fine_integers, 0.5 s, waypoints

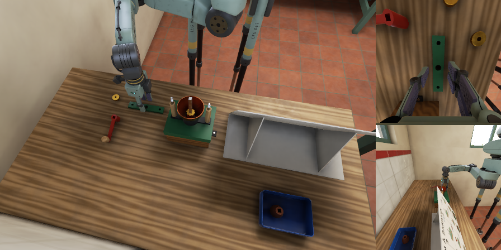R 515 -264 44, 0 0 -100, -100 1 0, 44. Base. Camera 932 11 725, -45 -11 -89, -19 98 -2
51476,-26366,4407,-22052,22365,-46,4379,0,0,0

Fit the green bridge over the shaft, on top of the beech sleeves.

51576,-26406,2054,-21956,22460,-45,4378,-6,-4,0
